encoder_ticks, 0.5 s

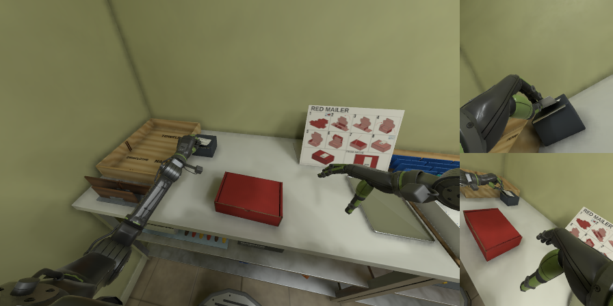R joints 88 83 -89 122 94 -40 14, 431 -246 190, 3 31 -95, 88 44 17, 96, tips 15 -12 123, 21 105 124, 4 106 125, -12 107 122, -28 103 103. L joints 21 26 -14 87 -14 -14 45, 667 281 116, 82 -5 -57, -58 0 -82, 0, tips 15 -42 124, 24 -52 125, 6 -54 124, -9 -40 61, -21 -39 55. Torso joints 453. Base. Camera 107 14 580, 74 14 -66, 18 -98 0
3049,2996,1034,3436,3118,1589,2209,96,15,-12,123,21,105,124,4,106,125,-12,107,122,-28,103,103,2285,2348,1887,3043,1883,1894,2561,0,15,-42,124,24,-52,125,6,-54,124,-9,-40,61,-21,-39,55,453,0,0,2048

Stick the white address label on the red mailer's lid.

3050,2997,1034,3436,3118,1589,2209,96,15,-13,123,21,106,125,4,106,125,-12,107,122,-28,104,102,2396,2527,1764,3211,2132,1606,2549,0,16,-53,120,22,-44,123,6,-49,122,-10,-40,58,-21,-40,52,453,0,0,2048
